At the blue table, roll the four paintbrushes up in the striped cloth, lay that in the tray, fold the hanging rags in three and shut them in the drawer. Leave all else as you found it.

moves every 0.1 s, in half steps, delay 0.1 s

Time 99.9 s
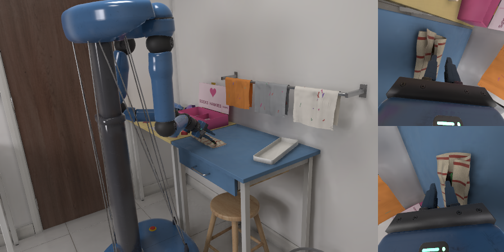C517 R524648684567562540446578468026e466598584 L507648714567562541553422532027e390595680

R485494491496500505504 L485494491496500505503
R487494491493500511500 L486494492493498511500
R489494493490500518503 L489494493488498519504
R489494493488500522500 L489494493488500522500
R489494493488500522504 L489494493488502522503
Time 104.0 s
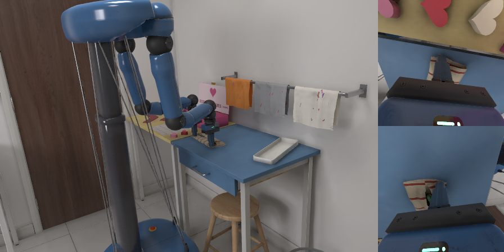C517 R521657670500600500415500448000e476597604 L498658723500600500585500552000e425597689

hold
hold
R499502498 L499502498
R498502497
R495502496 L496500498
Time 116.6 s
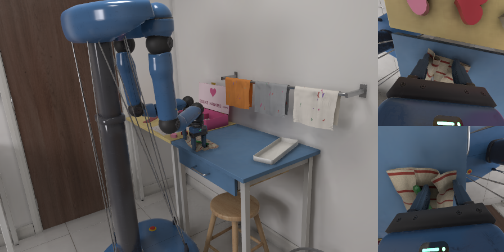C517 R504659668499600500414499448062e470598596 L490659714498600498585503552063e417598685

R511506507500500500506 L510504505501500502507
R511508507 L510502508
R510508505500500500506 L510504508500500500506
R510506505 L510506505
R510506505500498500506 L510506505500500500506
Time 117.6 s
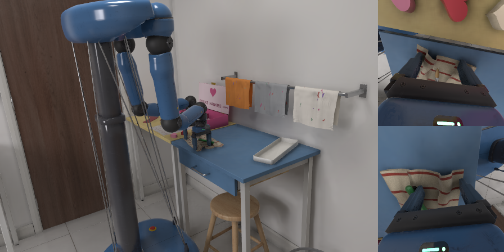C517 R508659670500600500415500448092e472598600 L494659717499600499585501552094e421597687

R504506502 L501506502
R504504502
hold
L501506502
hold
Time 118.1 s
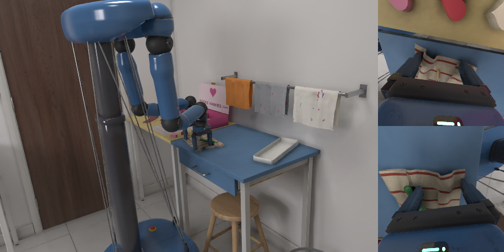C517 R509659671500600500415500448092e472598600 L495659717500600500586500552094e421598687

hold
R503490501 L500492500
R503476501 L500478500
R502470499 L503472501
R499472498 L500472500
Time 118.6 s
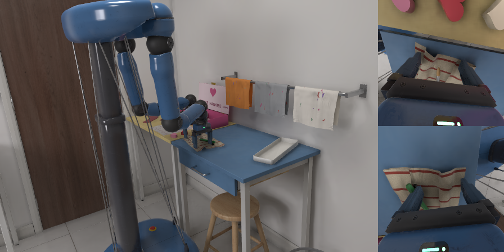C517 R509655671500600500415500448092e472598600 L495655717499600499585501552094e421598687

R497476499 L499476498
R497480499499500498494 L499480498500500500494
R497486499 L498486497
R497492499 L497490495
R494494499 L494492490
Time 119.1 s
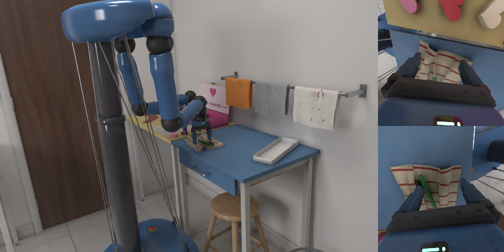C517 R508650670500600500415500448087e472598599 L494650716499600499585501552094e421598687

R492492498500500500494 L491492486
R488492500 L491492482500500500494
R487494499500500500494 L489492479
R485496498 L487494475500500500494
R486496500500500500494 L487496473
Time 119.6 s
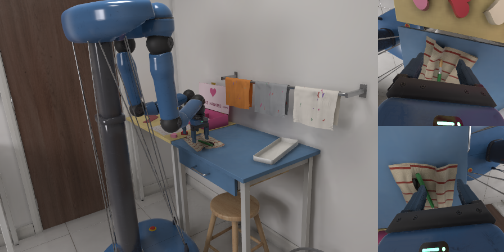C517 R505649670501600500415500448075e471598598 L492648711499600499585501552076e417598685

R484496501 L485498469500500500494
R483498499500500500494 L486498471
R490500499 L491500482500500500494
R497500499501500502494 L497500495
L500500500500500500494
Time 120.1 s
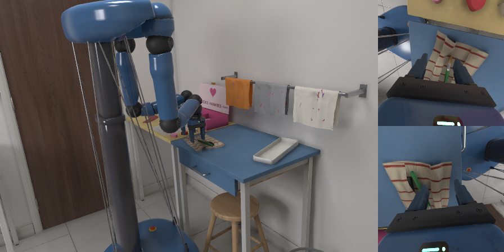C517 R502648670500600500415500448057e470598597 L489648705499600500585501552064e413598684

R500500500500500500494
L500500500498500501494
R500500500500500500495
R500500500500500500497 L500500500500500500494
R500500500500502500500 L505500497502504499500
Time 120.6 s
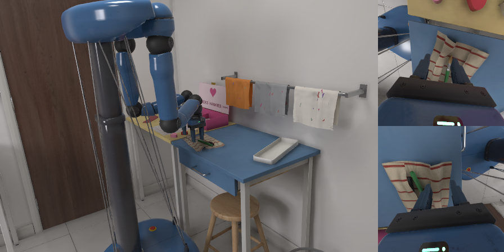C517 R502648670500600500415500448046e470598597 L489648705499600499585502552046e414598684

R500502500500504500503 L513500494500508500494
R503502501500506500500 L516502492500510500500
R503502501 L516506492500512500494
R503502501500504500500 L514508491500512500500
R502502499500504500503 L510508494499510498494
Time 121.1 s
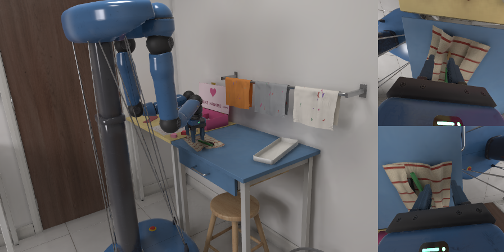C517 R503649670500600500413500451049e471598597 L493649704498600500590502543034e417598684

R502502499500504500500 L510508496501510497500
R500502500500506500500 L506508498502512499494
R501502502500506500500 L503512498500508500500
R503502501500504500504 L502518499500502500494
R503502501500504500500 L502522499
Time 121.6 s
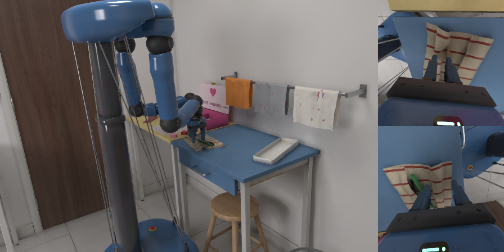C517 R503649670500600500410500456056e471598598 L494653703499600500593501537016e417598684

R503502501500504500500 L500526500500500500494
R503502501500504500500 L500522500
R502502499500504500503 L500516500500500500497
R500502500500504500500 L502508499
R501502502500506500500 L503504501500500500497
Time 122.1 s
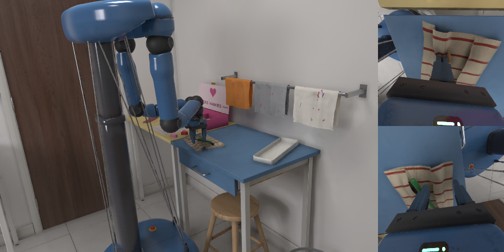C517 R504650670500600500409500459059e471598598 L495658703499600500593501536004e417598684

R503502501 L506500501
R503502501500504500503 L507502503
R503502501500506500500 L509502504
R503502501 L510502505
R503502501500502500500 L513502506500500500504
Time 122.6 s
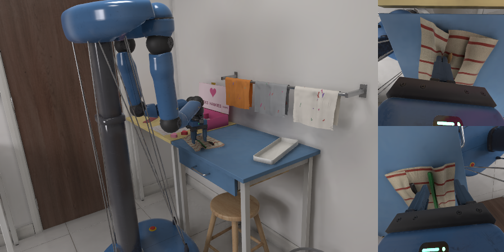C517 R504651670500600500407500463062e471598598 L497658704499600500593501536002e420598685

R500500500 L515500505
L516500506
L517502508
L520502509
L520500509
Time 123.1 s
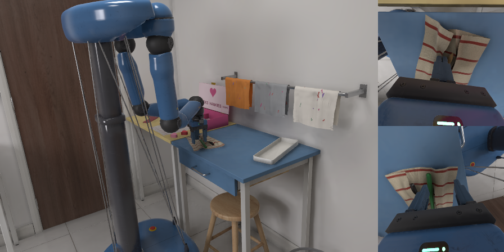C517 R504651670500600500407500464062e471598598 L501658706499600500593501536002e425597686

L520502509
L523502509
L516500506
hold
hold
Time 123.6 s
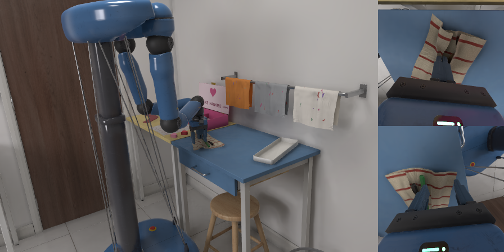C517 R504651670500600500407500464062e471598598 L506658707499600500593501536002e429596687

L500502500
hold
L497500499
L494498499499500498500
L492496498
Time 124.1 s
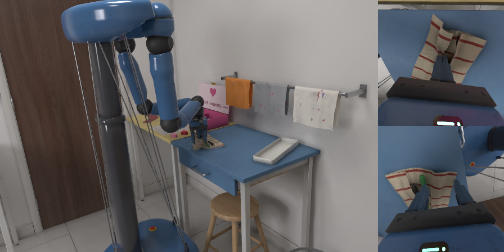C517 R504651670500600500407500464062e471598598 L505657707499600500593500536002e428596687

L491496496
L489496498
L488498496
L487498494
L485500495
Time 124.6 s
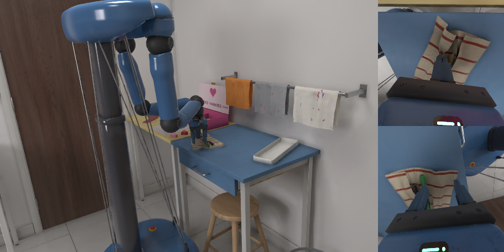C517 R504651670500600500407500464062e471598598 L502657706500600500593500536002e424597686

L482500495
L480502494
L477502493
L477502493
L479504492
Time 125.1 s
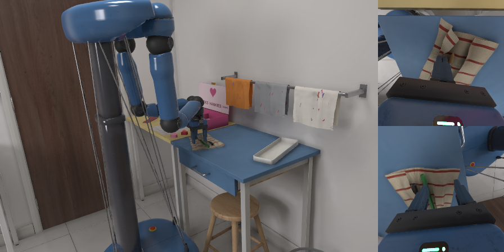C517 R504651670500600500407500464062e471598598 L497657705500600500593500536002e420598685

L481502493
L484504494
L488504496
L489504498
L492504498
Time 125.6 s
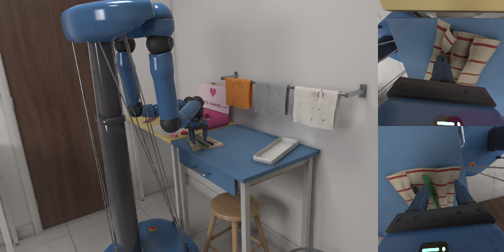C517 R504651670500600500407500464062e471598598 L493658703500600500593500536002e415598684

L494506499
hold
L497506499
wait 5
L498504501
L498504501500500500510
L497504499500500500506
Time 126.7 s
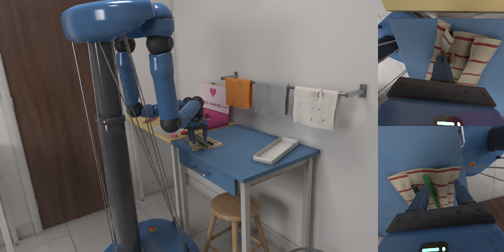C517 R504651670500600500407500464062e471598598 L492658703501600500593499536002e414598684

L496506500498500501508
L494506499
L494502499500500500505
L492500498
L492502498501500502514
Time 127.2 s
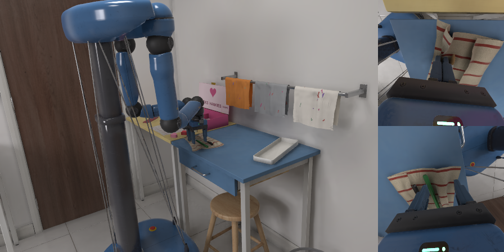C517 R504651670500600500407500464062e471598598 L490659702501600499593500537012e413598683

L493502497
L493502497500500500505
L493504497
L493504497500500500505
hold
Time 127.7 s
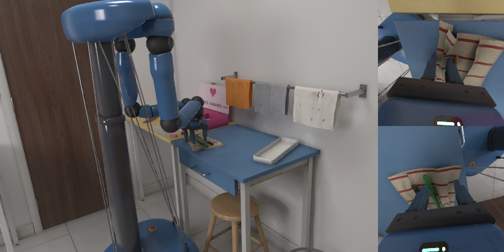C517 R504651670500600500407500464062e471598598 L489659702500600500593500537031e411598683

L494502499
hold
hold
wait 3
L500496500
L500492500500502500500
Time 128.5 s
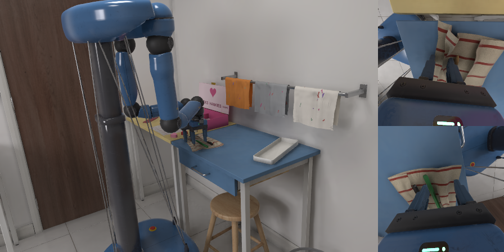C517 R504651670500600500407500464062e471598598 L488659701500600500593500537031e411598683

L503492501
L503494501500500500496
L504496502
L504498502500500500494
L506498501
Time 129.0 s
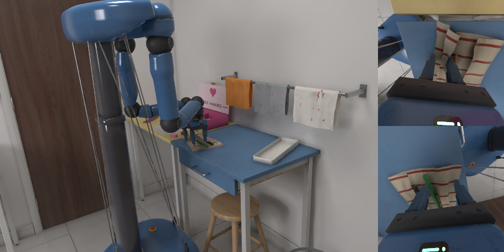C517 R504651670500600500407500464062e471598598 L489658702500600500593500536025e411598683

L507500503500500500494
hold
L503500501
hold
hold
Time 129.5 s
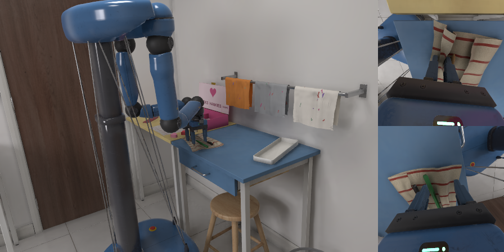C517 R504651670500600500407500464062e471598598 L490658702500600500593500536019e412598683

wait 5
L500502500
hold
L500502500
L500502500
hold
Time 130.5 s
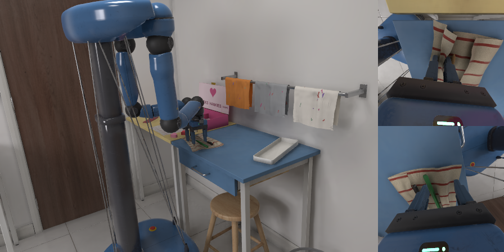C517 R504651670500600500407500464062e471598598 L490658702500600500593500536019e412598683

hold
L500500500
L500502500
L500504500
L500506500
L500506500
L500506500500500500497
